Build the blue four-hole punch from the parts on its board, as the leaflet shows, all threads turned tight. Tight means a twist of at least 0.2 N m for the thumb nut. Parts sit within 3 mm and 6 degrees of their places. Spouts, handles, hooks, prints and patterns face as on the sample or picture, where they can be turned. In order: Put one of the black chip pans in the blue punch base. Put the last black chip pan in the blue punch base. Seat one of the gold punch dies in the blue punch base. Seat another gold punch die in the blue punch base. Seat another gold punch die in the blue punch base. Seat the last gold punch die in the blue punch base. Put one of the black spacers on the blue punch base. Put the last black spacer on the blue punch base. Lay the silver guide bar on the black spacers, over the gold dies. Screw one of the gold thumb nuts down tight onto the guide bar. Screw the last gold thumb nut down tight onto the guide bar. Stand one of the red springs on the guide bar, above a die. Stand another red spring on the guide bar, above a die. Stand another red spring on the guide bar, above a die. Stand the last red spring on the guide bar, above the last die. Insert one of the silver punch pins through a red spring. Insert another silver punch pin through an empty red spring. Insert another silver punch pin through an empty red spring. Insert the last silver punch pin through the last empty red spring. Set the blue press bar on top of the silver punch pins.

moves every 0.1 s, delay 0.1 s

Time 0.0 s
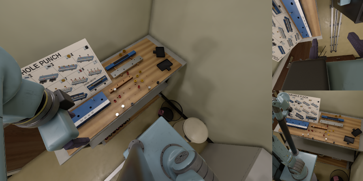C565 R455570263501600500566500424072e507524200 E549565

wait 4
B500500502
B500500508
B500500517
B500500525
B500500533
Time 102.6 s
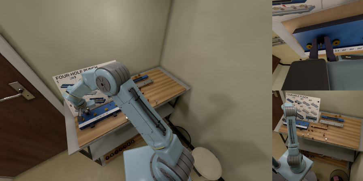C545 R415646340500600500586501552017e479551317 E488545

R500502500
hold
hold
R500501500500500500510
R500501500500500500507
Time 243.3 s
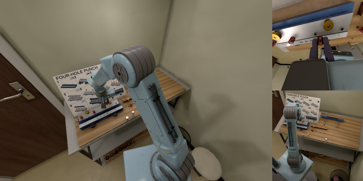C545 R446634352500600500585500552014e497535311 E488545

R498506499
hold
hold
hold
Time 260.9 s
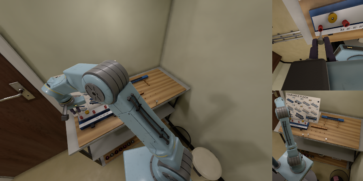C545 R410625329498600499585502552016e479542302 E488545

hold
hold
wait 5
R500504500
R500509500
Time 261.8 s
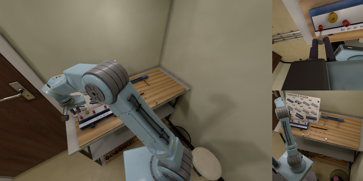C545 R410625329498600499585503552016e479542302 E488545

R500513500
R500514500
R500513500
R500510500
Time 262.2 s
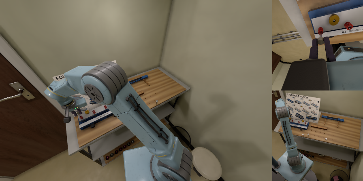C545 R410630329498600499585502552016e478544303 E488545

R500507500
R500505500
R500503500
hold
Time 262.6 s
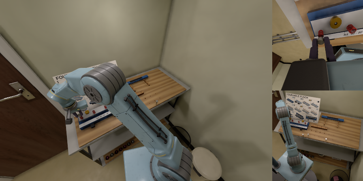C545 R410634329498600499585502552016e477545303 E488545

hold
R500504500
R500507500
R500507500
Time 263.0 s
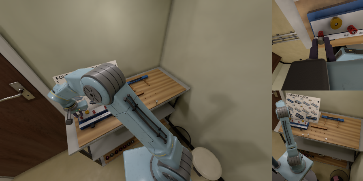C545 R410635329498600499585502552016e477545304 E488545

R500505500
R500503500
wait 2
R500502500500500500510
R500502500500500500508
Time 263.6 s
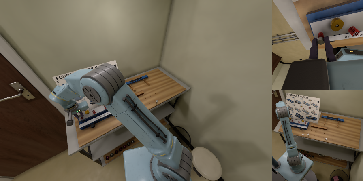C545 R410636329498600499585502552016e476546304 E488545

hold
hold
hold
hold
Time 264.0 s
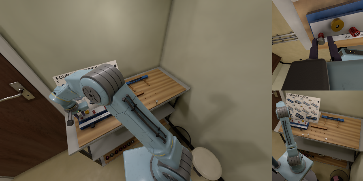C545 R410637329498600499585502552024e476546304 E488545

R499499500
R499497499
R499491499
R501483500
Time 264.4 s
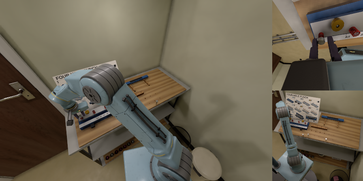C545 R410636329498600499585502552024e476546303 E488545

R510472502
R521467504
R535480506
R547498508
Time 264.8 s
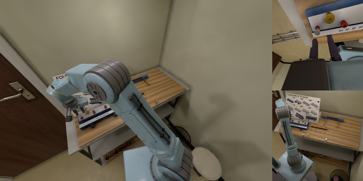C545 R414626330498600499585502552024e482540302 E488545

R552507509
R553508508500500499500
R553510508
R552510509
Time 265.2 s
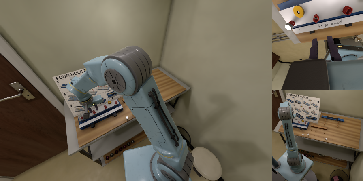C545 R439627334498600499585502552024e499530301 E488545

R552510509
R553510509501500499500
R553510509
R552510509
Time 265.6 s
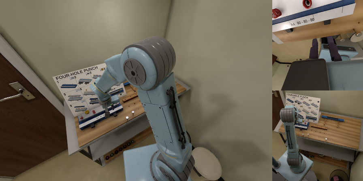C545 R459632337499600499586501552024e507527300 E488545

R552510509500500499500
R550510508
R544509507
R535507506
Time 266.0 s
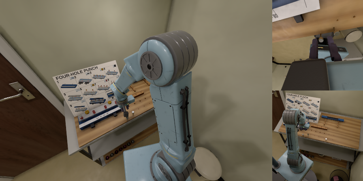C545 R482636341499600500585501552024e516524300 E488545

R522507504
R510507502
R503504501
R501501500
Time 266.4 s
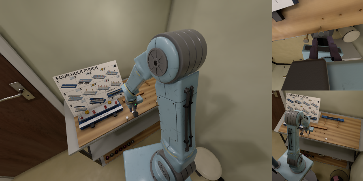C545 R492639343500600500585501552024e520524302 E488545

hold
hold
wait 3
R499507499
R499513499
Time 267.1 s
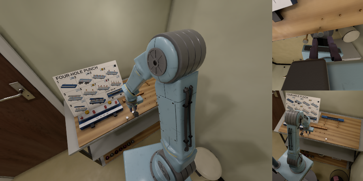C545 R493640343500600500586500552024e520524302 E488545

R499516500
R500516500
R501512500
R501505500
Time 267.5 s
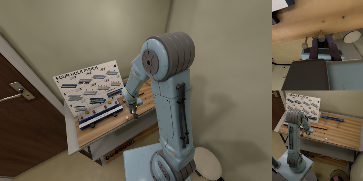C545 R492646342500600500586500552024e516527307 E488545

R500501500
hold
hold
R500500500500500500476
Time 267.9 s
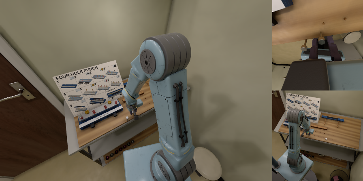C545 R492647342500600500586500552024e516527308 E488545

hold
hold
hold
hold
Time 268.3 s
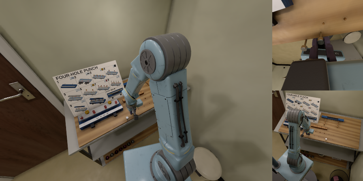C545 R492648343500600500586500552017e516527308 E488545

hold
hold
hold
R500493500
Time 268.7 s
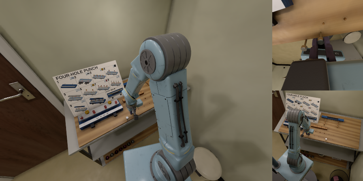C545 R492648343500600500586500552016e516527308 E488545

R499485500
R494473500
R486465500
R471471498
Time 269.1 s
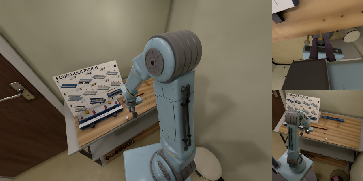C545 R489637342500600500586500552016e519524300 E488545

R458483498
R450490498
R450492497
R449493497499500501500
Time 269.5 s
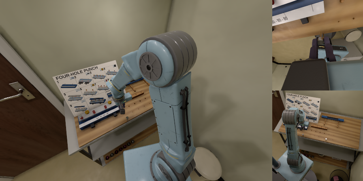C545 R470631342500600500586500552016e512525300 E488545

R449493498
R450493498500500501500
R450492497
R451493497500500501500
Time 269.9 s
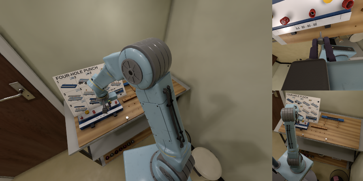C545 R450628341499600499586501552016e504529303 E488545

R454493498
R460494498
R469496499500500501500
R481499499
